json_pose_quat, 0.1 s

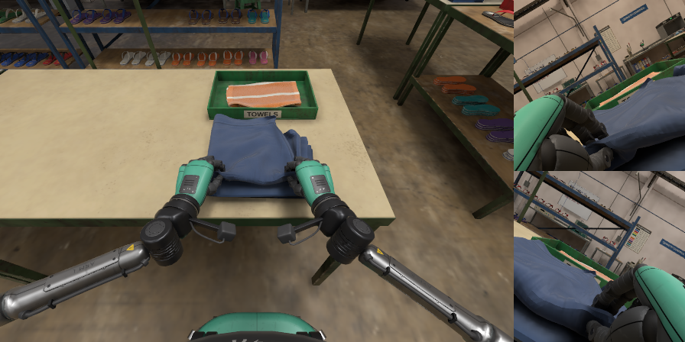R 454 -85 60, 60 23 -77, 77 8 63, 3, tips 17 43 122, 22 62 126, 5 60 126, -13 55 122, -28 55 109. L 453 95 65, 61 -21 -76, -77 3 -63, 1, tips 19 -44 121, 23 -62 126, 4 -60 126, -13 -54 120, -27 -54 109. Base. Head 0 46. Camera 122 0 499, 62 0 -78, 0 -100 0
{"right": {"position": [0.454, -0.085, 0.060], "rotation": [0.164, 0.606, 0.718, 0.301], "gripper": 0.003, "thumb": [0.017, 0.043, 0.122], "index": [0.022, 0.062, 0.126], "middle": [0.005, 0.060, 0.126], "ring": [-0.013, 0.055, 0.122], "little": [-0.028, 0.055, 0.109]}, "left": {"position": [0.453, 0.095, 0.065], "rotation": [0.168, -0.628, 0.697, -0.303], "gripper": 0.001, "thumb": [0.019, -0.044, 0.121], "index": [0.023, -0.062, 0.126], "middle": [0.004, -0.060, 0.126], "ring": [-0.013, -0.054, 0.120], "little": [-0.027, -0.054, 0.109]}, "base": [0.000, 0.000, 0.000], "head": [0.001, 0.800]}

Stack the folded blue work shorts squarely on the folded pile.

{"right": {"position": [0.443, -0.084, 0.053], "rotation": [0.170, 0.603, 0.717, 0.306], "gripper": 0.000, "thumb": [0.019, 0.066, 0.110], "index": [0.020, 0.041, 0.118], "middle": [0.005, 0.050, 0.121], "ring": [-0.012, 0.054, 0.122]}, "left": {"position": [0.441, 0.096, 0.058], "rotation": [0.174, -0.625, 0.696, -0.308], "gripper": 0.000, "thumb": [0.019, -0.067, 0.110], "index": [0.020, -0.042, 0.118], "middle": [0.005, -0.049, 0.121], "ring": [-0.012, -0.053, 0.120]}, "head": [0.001, 0.799]}
